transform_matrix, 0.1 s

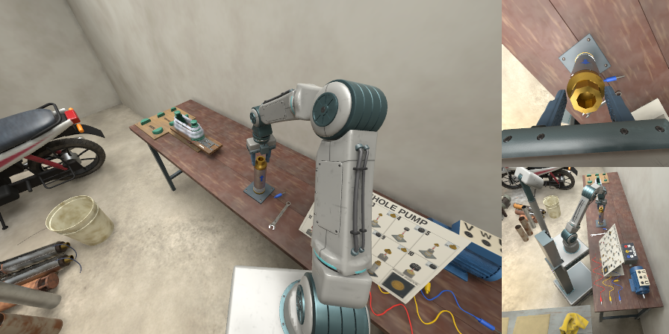R 576 150 225, -1 -1 -100, 38 -92 1, 55. Base. Camera 3 156 793, 68 4 -73, 6 -100 0
matrix: 0.924 0.381 -0.005 0.576 0.381 -0.924 -0.011 0.150 -0.009 0.008 -1.000 0.225; gripper: 0.055
base: 0.000 0.000 0.000

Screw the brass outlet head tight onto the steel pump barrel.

matrix: 0.832 0.554 -0.009 0.577 0.554 -0.832 -0.004 0.150 -0.010 -0.001 -1.000 0.225
